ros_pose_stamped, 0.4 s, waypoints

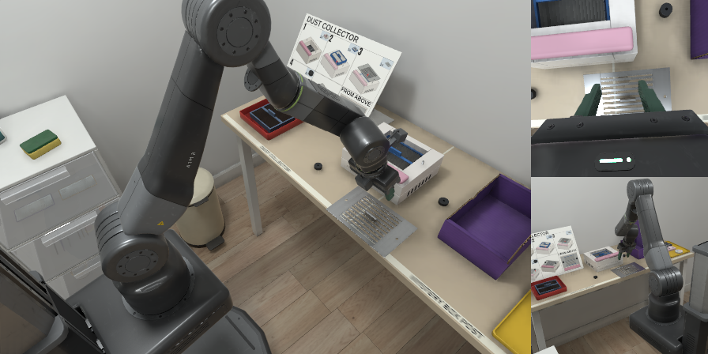R 605 -202 90, 41 -3 -91, -9 -100 0, 58. Camera 25 -478 765, 43 55 -72, 73 -68 -7
pose: {position: {x: 0.6045, y: -0.2024, z: 0.0902}, orientation: {x: 0.977, y: -0.042, z: 0.208, w: 0.008}}
gripper: {position: 0.0579}

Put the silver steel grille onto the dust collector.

pose: {position: {x: 0.5729, y: -0.2137, z: 0.0701}, orientation: {x: 0.978, y: -0.042, z: 0.204, w: 0.007}}
